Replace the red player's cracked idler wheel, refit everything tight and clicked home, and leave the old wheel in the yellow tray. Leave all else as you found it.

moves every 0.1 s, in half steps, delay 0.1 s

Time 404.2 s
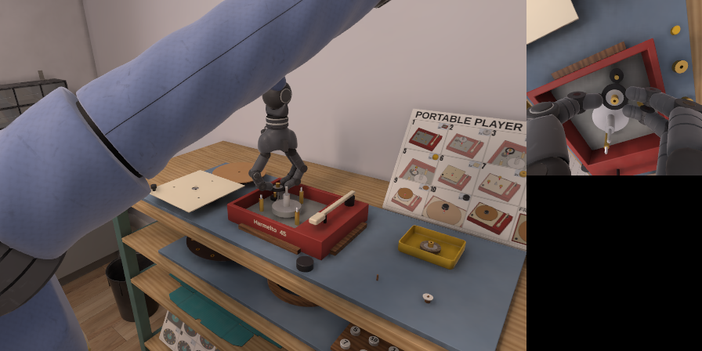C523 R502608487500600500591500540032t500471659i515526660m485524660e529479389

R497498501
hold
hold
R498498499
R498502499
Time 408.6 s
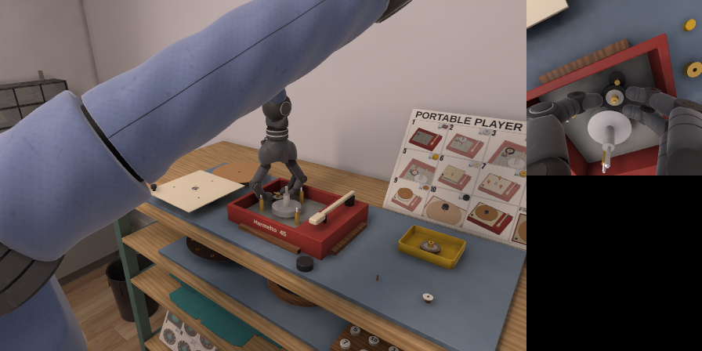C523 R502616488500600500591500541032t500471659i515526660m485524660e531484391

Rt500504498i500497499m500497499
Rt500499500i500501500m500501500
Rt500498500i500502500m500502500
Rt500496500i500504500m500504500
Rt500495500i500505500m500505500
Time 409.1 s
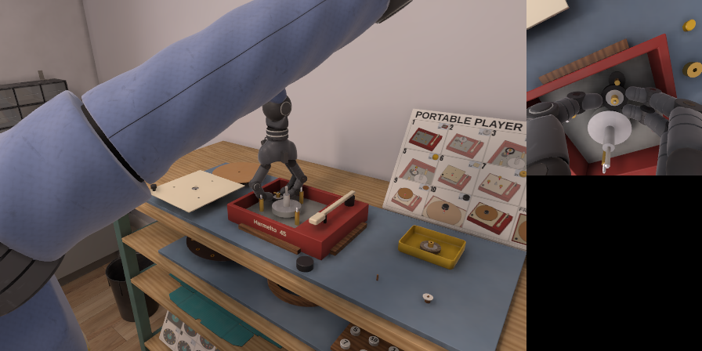C523 R502616488500600500591500541033t500470659i515526660m485525661e531485391

Rt500497500
Ri500502500m500503500
R498496499m500502500
R498492499m500502500
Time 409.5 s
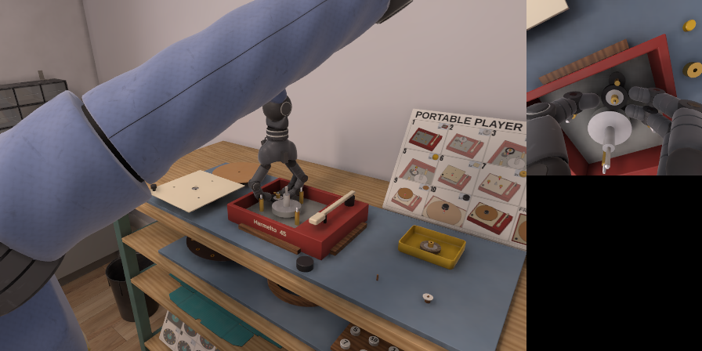C523 R501616488500600500591500541041t500466659i515531661m485529661e531485391

R497486498500502500500
R497474498
R498466499
R497474501m500501500
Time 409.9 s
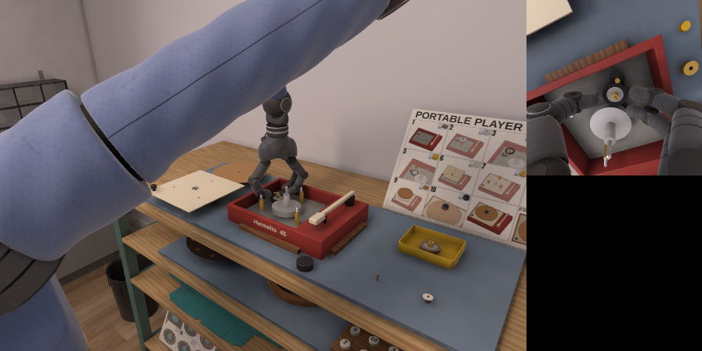C523 R501612487500600500592500540042t500466659i515531661m485530661e531483390

Rt500501500
hold
hold
Rt500501500i500499500
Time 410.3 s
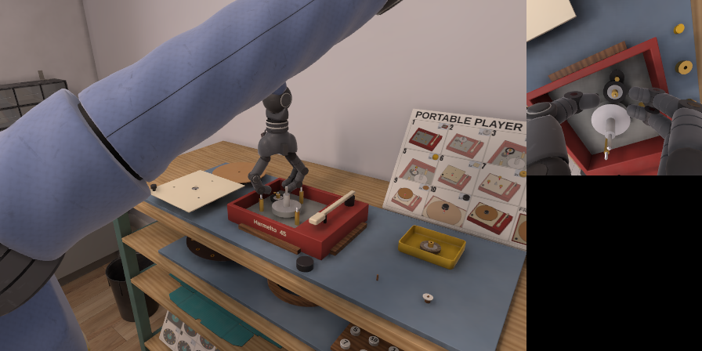C523 R501610488500600500592500540042t500467659i515531661m485531661e530482389

Rm500499500
R498488499t500508500i500492500m500492500
R499470497t500503499i500498499m500498499
R503450488500504500500t500504498i500497498m500497498
R516434470500510500500t500503500i500494500m500494500
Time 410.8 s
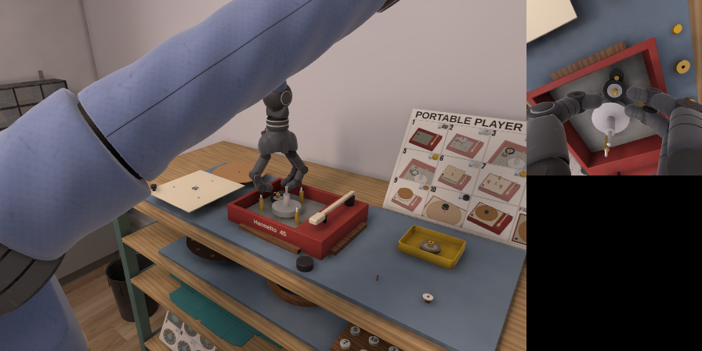C523 R502608487500600500592500540032t500472659i515527661m485527661e530480388

R530436448500516500500t500508500i500495500m500495500
R546454425500524500500t500504501
R555474412500528500500t500503500i500495500m500495500e534496407
R559488405497530501500t500501500i500496500e533502404
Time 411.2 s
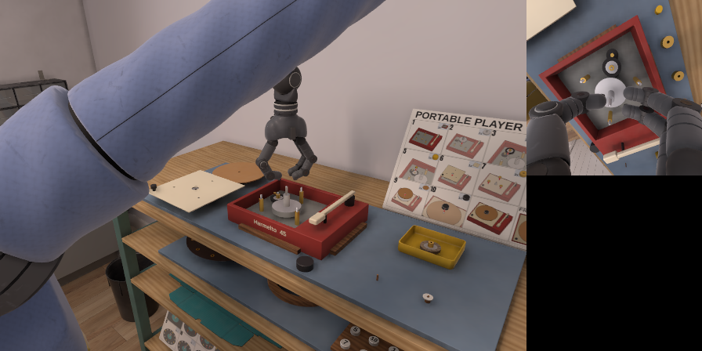C523 R508596477500600501596500529023t500477658i515522660m485523660e534475374

R557494405497530501500t500502500e533512404
R557498405498530499500t500501499m500498499e532518403
R557498405498530499500t500505497i500495498m500495498e528518401
R558498404497530501500t500500499i500499500m500499500e526522401
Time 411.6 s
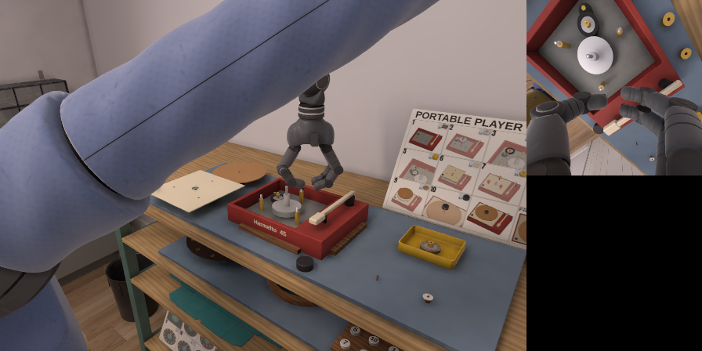C523 R522594456500600501600500507018t500479658i515519660m485519660e541477351

R557498405497530501500t500503499i500497499m500497499e523524402
R557498405498530499500t500499502i500502501m500502501e518526401
R558498404498530499500e512526400
R558496404498530499500e508530402
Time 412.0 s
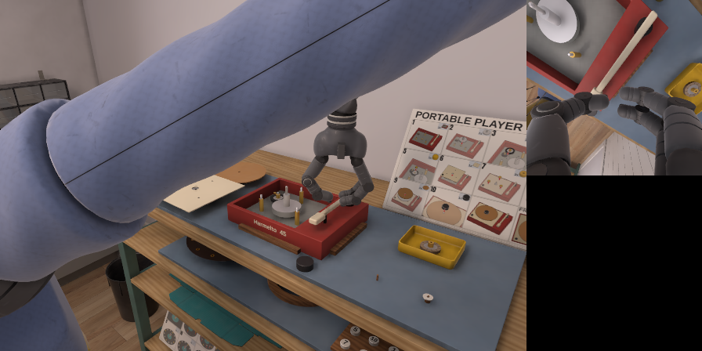C523 R535595435499600501599501484013t500481657i515516659m485516659e546481329

R557498405498530499500e506532405
R558498407498532499500e503534406
R558498407498530499500e501538409
R558502404498530499500e497542411
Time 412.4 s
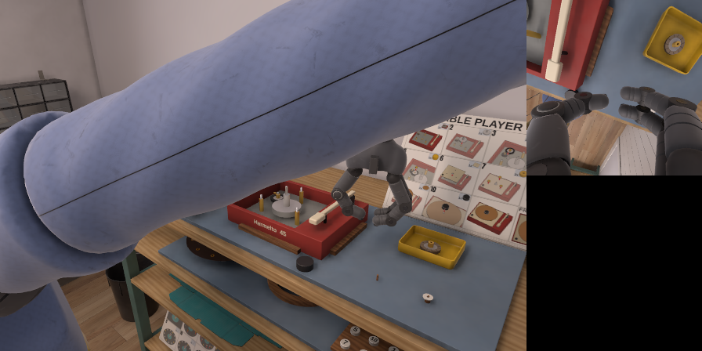C523 R549595415499600501592501461015t500480658i515518660m485518660e547488306

R557512405498530499500
R554526413498528499500
R547544423497526501500
R536564443498520499500e502550458
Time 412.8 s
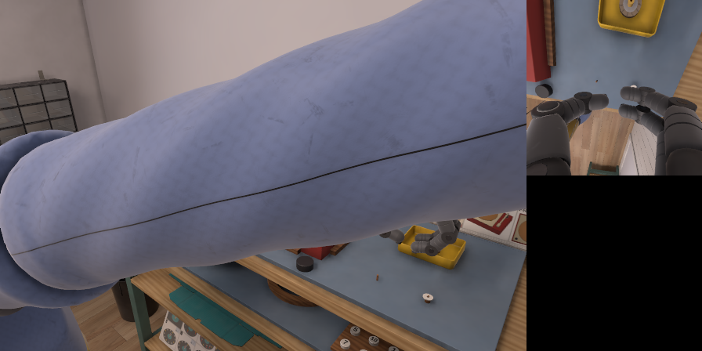C523 R561598395499600502582502442016t500480658i515518660m485518660e547499287

R522570464497512498500
R507558483
R499536494
R497516498501500498500
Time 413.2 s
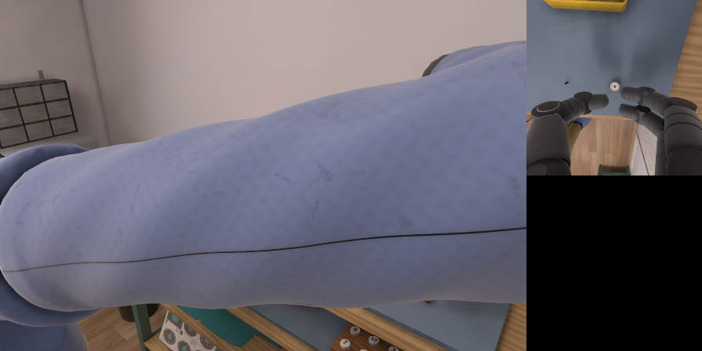C523 R567612386499600500575501434016t500480658i515518660m485518660e547507281

hold
R497496501
hold
hold
